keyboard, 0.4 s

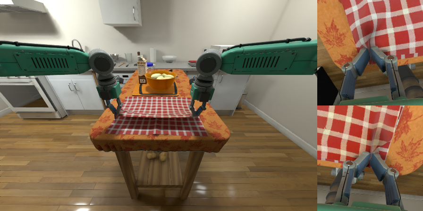R 166 278 385, 1 100 8, 100 0 -4, 3. L -195 278 401, 0 100 8, 100 0 -3, 3. Base. Head 0 32. Camera 1255, 0 53 85, 100 0 0

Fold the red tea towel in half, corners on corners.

R> a1 f13 s19 k4 j1 x3 L> f14 s18 k4 x3
